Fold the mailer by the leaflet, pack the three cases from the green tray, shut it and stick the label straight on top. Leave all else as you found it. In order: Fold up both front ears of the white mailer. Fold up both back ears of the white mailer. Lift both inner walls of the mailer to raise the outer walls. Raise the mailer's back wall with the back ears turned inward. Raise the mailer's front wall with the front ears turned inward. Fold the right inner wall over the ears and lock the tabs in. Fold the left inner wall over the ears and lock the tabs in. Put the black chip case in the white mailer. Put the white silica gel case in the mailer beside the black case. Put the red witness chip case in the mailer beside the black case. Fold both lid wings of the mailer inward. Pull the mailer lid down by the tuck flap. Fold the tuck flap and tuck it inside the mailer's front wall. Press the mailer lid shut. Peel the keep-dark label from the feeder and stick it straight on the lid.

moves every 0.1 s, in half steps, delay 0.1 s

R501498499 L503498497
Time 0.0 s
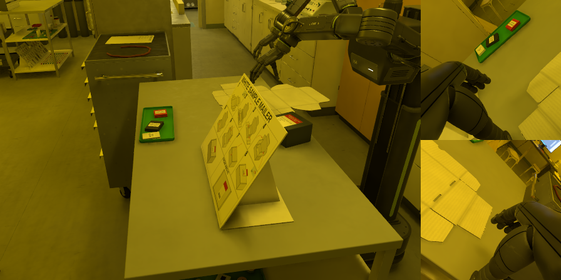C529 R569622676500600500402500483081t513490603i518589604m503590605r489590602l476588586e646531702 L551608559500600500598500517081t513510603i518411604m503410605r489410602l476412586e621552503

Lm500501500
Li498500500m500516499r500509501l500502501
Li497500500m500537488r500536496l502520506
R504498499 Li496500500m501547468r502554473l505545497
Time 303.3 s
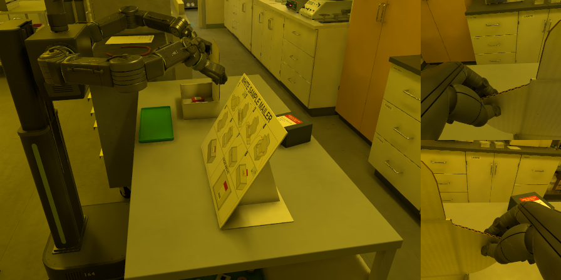C529 R508612567518582554594502467000t511537604i520544605m505548605r491535547l482535543e442576483 L499612639530583452416499446000t511464603i520457605m505454606r491464547l482465543e401572688

R486498502499542499500e516484534 L487498495500458500500m498523484
R486498502499542499500m497477485e517474542 L486498494500460500500
R484498504500540500500t510538473m497476484e514462541 L485498492500460500500
R483498505500534500500e512458541 L485498490500464500500
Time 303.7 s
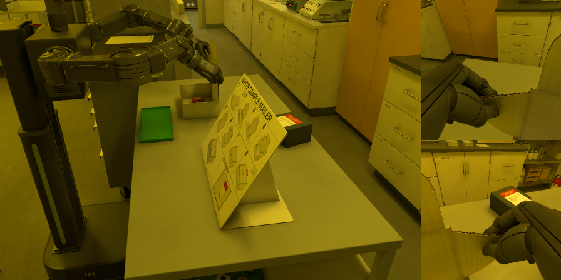C529 R506612567531582547583501444000t509538603i520543604m506549606r491536547l482535543e444574488 L498612639541582461432499426000t509464603i519459604m505453606r491464547l482465543e404570686

R481498507500530500500t512537473i496483490m497475482e510460543 L485498487500470500500t512464475i496516491m498525482
R480500508499526501500e506450544 L483498485500474500500
R478500512499526501500e504438554 L484498483500474500500e523484475
R475498521499524501500t514536475m497473481e500430564 L481498474500476500500t513466476m498527481e526472470
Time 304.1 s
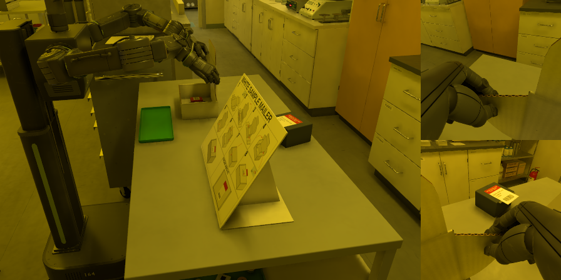C529 R503612568541583539569500428000t508539603i519543604m506550606r491536547l482535543e446563497 L495612638549582471449499414000t508462602i519459604m505451606r491464547l482465543e408568683

R472498529500522500500e497430572 L480498464500478500500e529464461
R473498536500518500500e496442575 L482500454500482503500t515468477m498528479e532460456
R476498542500514500500t512534476i495477487e496454575 L487500449500486503500t516469478i495517489e534460451
R483498543501510501500t509537474i495475486m498478485e497464569 L494500450e531460451
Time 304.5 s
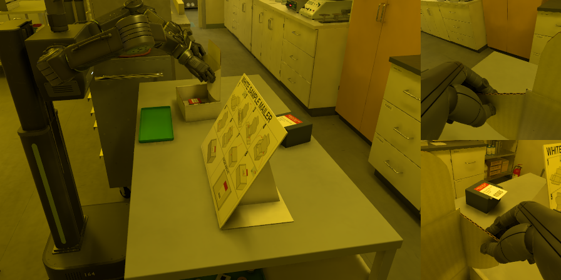C529 R500612571545582534560500420000t514537604i519548606m505546604r491536547l482535543e445554506 L492612633552582477460499408000t506461601i520458604m505451606r491464547l482465543e411564679

R489500544t506538474m498480487e495470562 L500500453500494500500e527464453
R490500537503500503500t501538472i495473487m498482489 L503500462t512469478i495518490m498525485e521476464
Le515488475
hold
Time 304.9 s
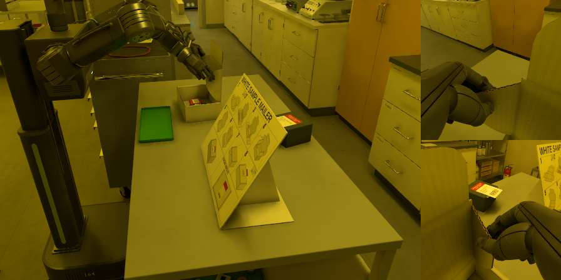C529 R499612576548583529554498416000t522541602i519554607m505547605r491536547l482535543e444548516 L492612629553582480465500406000t507458600i521452606m505449607r491464547l482465543e415557672

Li493527486m498525484
Lt509468476m498523486
Rt498530479i496474489m498483490 Lt507471480i494524489m498520489
R497500500504484502500t498514493i499489497m499492496e495492483 L497500503499512501500t502486493i498511496m499509496e490496510
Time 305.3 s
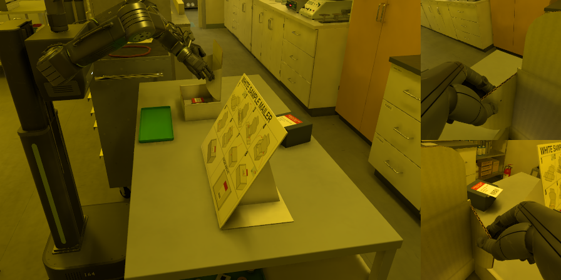C529 R499612576548583529554498416000t522541603i520553607m505547605r491536547l482535543e444548517 L493612627553582480465500406000t510460602i521449607m505451606r491464547l482465543e415556670

R499500487504476502500t500499500i500501500m500501500 L495500515499522501500t499500500i499500500m499500500
R501500477504468502500t500499500 L497500523499532501500t500501500i499499500m499499500
R503500477506464503500t500499500i500502500m500502500 L499500523499536501500t500501500i499498500m500498500
R506500478504462502500t500498500i499502500m500503500 L502500523499536501500t501502499i500498499m500499499e465508539
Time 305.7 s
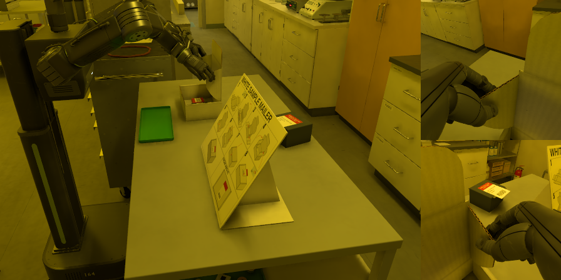C529 R499612574543583536565499424000t522539603i520555607m505548605r491536547l482535543e443547513 L492612630550582473454499411001t509462602i521448607m505449607r491464547l482465543e412556674

R508500479503464500500t499495500i499504499m500505500 L502500523500534500500t501505500i500496500m500497499
R505498482500474500500t495486501i499506498m500511500r500500503l500500502 L502498517500524500500t502513501i499493499m500492498r500501504l500500502
R502498490500486500500t493480501i500509498m500518499r500498505l500499503 L500498508500514500500t502518502i499490499m500488498r500501503l500502504
Rt493482501i501506499r500499503l501498505 Lt502517502m500491499r500502506l501503504
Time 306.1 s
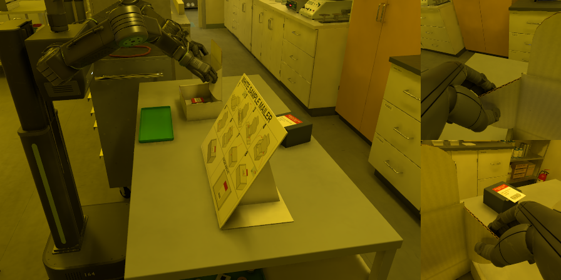C529 R500612571535583544578500437014t520531604i519559606m505556605r491536549l482535544e441548502 L493612633544583465439499421015t510470603i520443606m505443606r491465549l482465544e406558681

Ri501503500m500506500r500498505l500499503 Lr500501504l501502504
Rt497495500i501500500m500498501 Lr500501504l500500502
Rl500500501 Ll500500501
Ri500499500r500500502l500500501 Lt501501500r500500502l500500502
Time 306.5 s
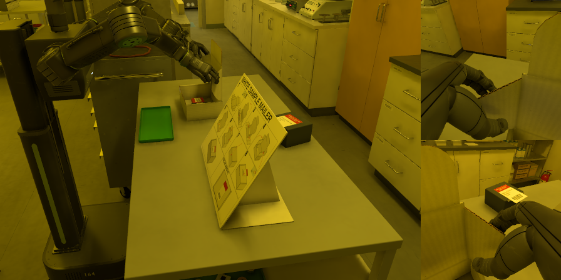C529 R500612571534583545579500438036t514516604i520564605m505565605r491534554l481534548e441548501 L493612634543583464437499422035t512484604i520436605m505436605r492466554l482467548e405558681

Rt499499500 Li500501500l500500501
Rl500500501 Ll500500501
R496496498t499497500i500501500m500502500 L496496501t500502500i500499500m500498500
R485470484t500492500i500507500m500507500l501500501 L481470512t500508500i500492500m500493500
R473438465t500487500i500513500m500513500 L465438527t500513500i500487500m500488500
R470424460500490500500t500483500i500516500m500516500 L462422530501510499500t500517500i500483500m500484500
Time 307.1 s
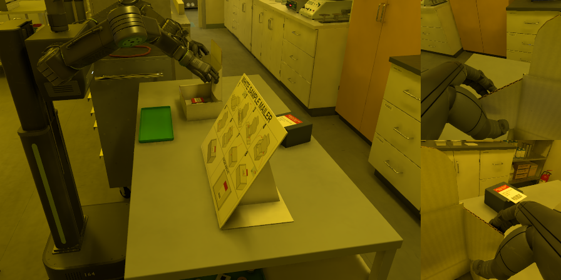C529 R500611570535583544579500438040t512513604i520566605m505566605r491534556l482534549e441547500 L492611634543583464438499422039t513486604i520435606m505434605r492466556l482467550e404558682

R476430465497478500500t500487500i500513500m500513500l500499501 L470430523504522499500t500514500i500487500m500487500e448484527
R493454481494466500500t500492500 L488454511508534500500
R509478495492460500500 L506478503511542500500
R517492503490456498500 L516494496511546500500
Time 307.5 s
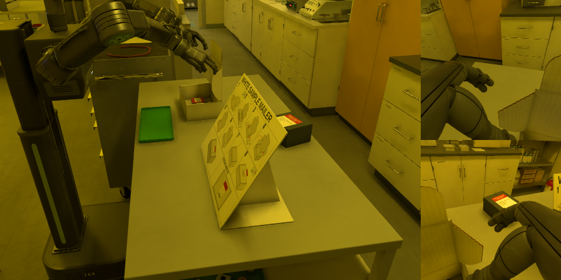C529 R495599565530583547585499447073t513497604i520583606m505582606r491534556l482533550e434544489 L487599639540583461430501429074t512504604i520417606m505418605r492466556l482467550e395555687

R518496508490454498500e496510482 L517496495510546499500
R515496508492452497500e498510486 L514496492510546499500
R515496508492452497500 L512494492510546499500
R517496506493454498500 L514496492510548499500
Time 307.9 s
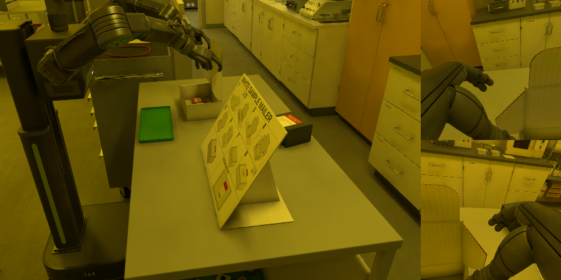C529 R499599566517586548596496473075t512496604i520583606m505583606r491534556l482533550e433546486 L490599638528586458413505452075t512505604i520417606m505417605r492466556l482467550e394556688

R518496508493454498500 L517496492510548499500
R518498508492454497500 L517496492510548499500
R517498509492454497500 L516498491510546499500
R517496509492454497500 L516496491510546499500
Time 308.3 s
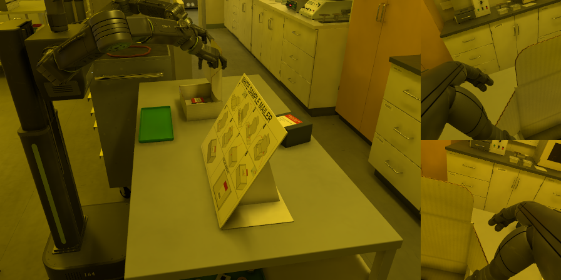C529 R501598568504588547600495501075t512496604i520583606m505583606r491534556l482533550e434548485 L492598636515589457402507479075t512505604i520417606m505417605r492466556l482467550e396558688

R515496508492454497500 L516496491511548497500
R517496509492452497500 L516496491511548497500
R517498509490452498500 L514496489510548499500e539518477
R515498510492452500500 L514496492511546500500
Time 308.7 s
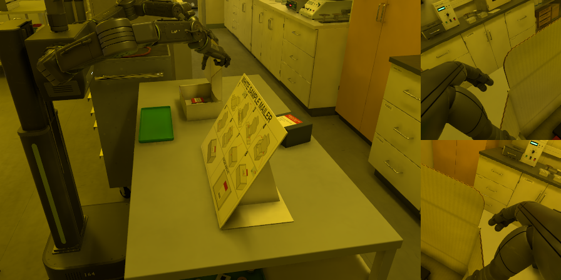C529 R504598569493591541595494529075t512496604i520583606m505583606r491534556l482533550e437553485 L495598635503592460401507508075t512505604i520417606m505417605r492466556l482467550e402562686

R514498509493452498500 L514496489510548499500
R514496509492454497500 L514498489510548499500
R515498510492454497500 L514498489510548499500
R514498512492454497500e532524558 L513498490513546499500
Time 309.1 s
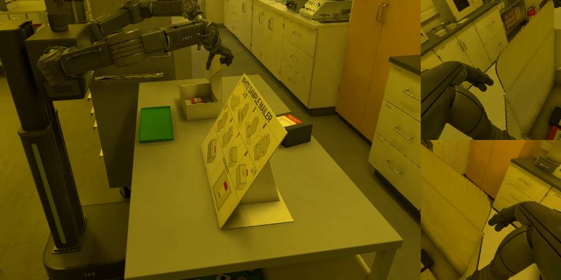C529 R507598571483593533583496556075t513496604i520583606m505583606r491534556l482533550e442561490 L498598634493594466407506537075t513505604i520417606m505417605r492466556l482467550e409565681

R514498512492452497500e528520564 L513498490513546499500
R514498512492452497500 L514496489510546499500
R514498512490454498500 L513498488510546499500
R511508512490456498500 L510508488510546499500
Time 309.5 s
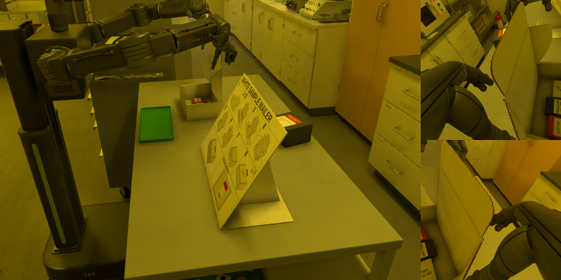C529 R510598572476595521564499577075t513496604i520583606m505583606r491534556l482533550e447565500 L501597632484596476422503562075t513505604i520417606m505417605r492466556l482467550e418567672

R504524513493458498500 L506524486511542500500e546506424
R491548511496470498500 L495548486508530500500e527510458
R480570511 L486568485504516499500e504520499
R479560506 L482560490
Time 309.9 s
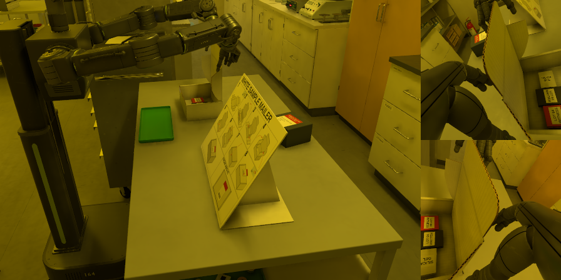C529 R512602574472596511543502590075t513496604i520583606m505583606r491534556l482533550e451569513 L502601631479597486440499580075t513505604i520417606m505417605r492466556l482467550e425568661

R486532502499500499500 L486534494
R492510500
hold
hold
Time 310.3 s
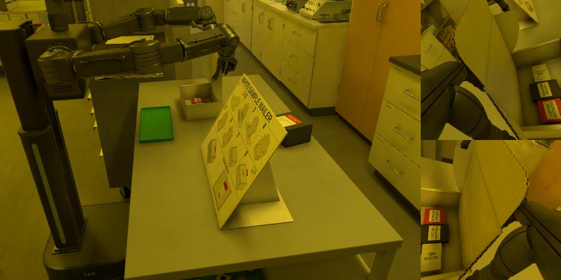C529 R510609575473596509541503591075t513496604i520583606m505583606r491534556l482533550e451572510 L501609629480597487442499581075t513505604i520417606m505417605r492466556l482467550e424571664

R497500500501508501500t500502500i500499500m500499500 L496500498500488503500t500497500i500501500m500502500
R494500503503516506500t500505500i500496500m500496500 L492500497497476506500t500494500i500506500m500505500
R493500504504522507500t500505500 L489500497494468505500i500504500m500505500
R491500505504524507500t500505500i500496500m500496500 L487500495494466505500t500494500i500503499m500505500
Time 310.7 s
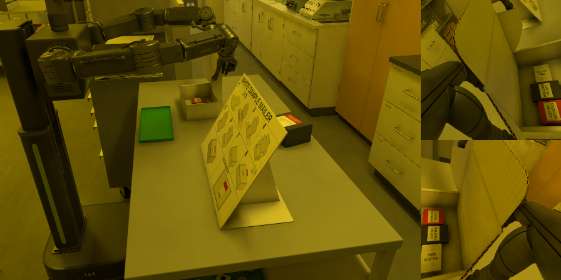C529 R510610575472595511544503590071t513498604i520582606m505582605r491534556l482533550e451572509 L500610629479597485437498578071t512502604i520419606m505419605r492466556l482467550e423571666

R491502505505520506500t500505500i500496500m500495500 L487502493493468504500i500503499m500505500
R490502504508516506500m500495500 L488502490493470504500i500504500
R490504504508514506500i500497500 L486502488490472504500t501489501i500504501m500505500r500500499
R487504504508514506500t501511500i500496500m500496499r500500499l501500499 L485502487489472503500t502498500i500502500m500501500r500500499
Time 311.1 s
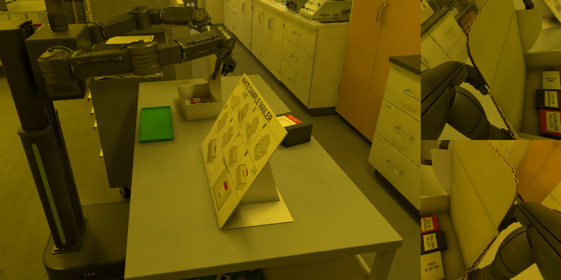C529 R508610577470594517555502583061t512503604i520576606m505576605r491534556l482533550e450572505 L499610628480595478423499564060t511498604i520424605m505425605r492466556l482467550e419570672

R481506507513514505500t502523499i499491500m500491499r500500497l501500498 L482506481482472504500t502499500r501500500e479500525
R474508511518514505500t501500500i500499500m500501500r501500500l501500500 L479510475473474503500t502503500r500500501
R468512516525508504500t501493500m500503501r500500501l500500501 L475514468467484500500t503501500m500499500
R466516519527502499500t501486500e492530466 L476516465470494495500
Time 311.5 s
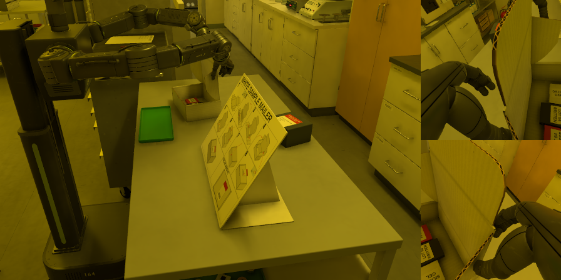C529 R506611578469591527562498578041t512516604i519570606m505570605r492534554l482533549e449573500 L496611625483592465413503550057t511496604i520426605m505426605r492466555l482467550e414570677

R464520515522498485500t503492500e487520460 L473518471484500480500
R463520505515498472500t504497500e482512451 L469520479497502467500t504495500
R460520499511500462500t505501500 L464522485505502459500t504494501
R460516496508500459500t505504501i500501500 L464518488508500459500t505494501
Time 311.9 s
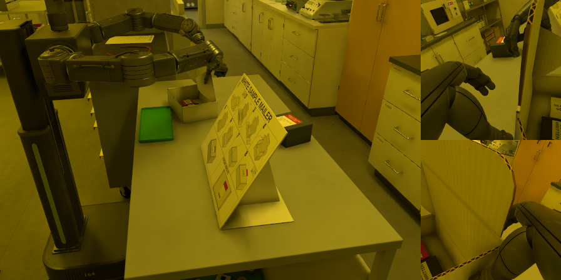C529 R500614581475589539562484577063t510498604i520574606m505574606r492534556l482533550e446577492 L492614620492588454413516547061t511500604i520426605m505426605r492466556l482467550e409574683

R470510498506500472500t504505501 L472512491506500472500t505494501
Rt503506501
Rt502507501 L496504496500500494500t504494500
Rt502508500
